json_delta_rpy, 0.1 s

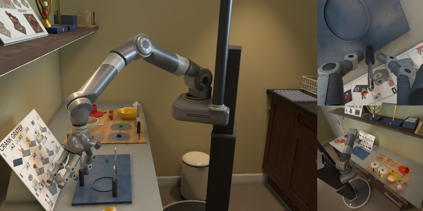R 428 583 71, 0 3 -100, 29 96 3, 30, tips 0 -28 176, 30 124 157, 0 26 178, -30 124 158. Base. Camera -135 1534 672, 24 -93 -28, -96 -26 3

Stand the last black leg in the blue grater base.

{"arm": {"position": {"x": -0.8, "y": -0.3, "z": 0.7}}}
